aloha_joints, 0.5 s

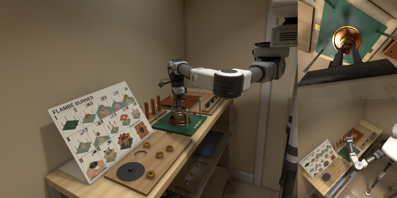R joints -80 91 86 121 87 93 101, 632 141 94, 0 0 -100, 62 -78 0, 27. Torso joints 668. Base. Camera 176 1033 482, 56 -77 -31, -82 -56 -10
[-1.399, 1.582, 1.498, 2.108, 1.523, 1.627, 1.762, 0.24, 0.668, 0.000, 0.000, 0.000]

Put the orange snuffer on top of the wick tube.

[-1.399, 1.579, 1.505, 2.108, 1.529, 1.623, 1.763, 0.33, 0.668, 0.000, 0.000, 0.000]
